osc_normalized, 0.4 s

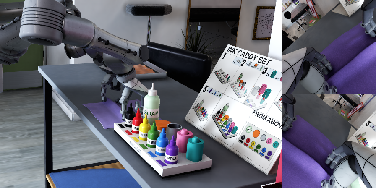R 428 -492 21, -17 2 -99, 97 -15 -17, 40, tips 14 23 134, 26 80 135, 6 77 135, -11 43 71. L 465 -307 21, -16 4 -99, -95 25 17, 41, tips 14 -23 134, 26 -82 135, 7 -77 135, -11 -44 72. Base. Camera -344 -1547 525, 58 76 -31, 81 -59 6

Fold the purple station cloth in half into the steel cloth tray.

[-0.010, 0.003, 0.000, 0.000, 0.000, 0.000, 0.25, 0.000, 0.000, 0.000, 0.000, -0.009, 0.001, 0.003, 0.006, -0.004, 0.000, 0.000, 0.000, -0.008, 0.003, -0.001, 0.000, 0.000, 0.000, 0.26, 0.000, 0.000, 0.000, 0.002, 0.019, 0.003, 0.000, 0.000, 0.000, 0.000, 0.000, 0.000, 0.000, 0.000, 0.000]
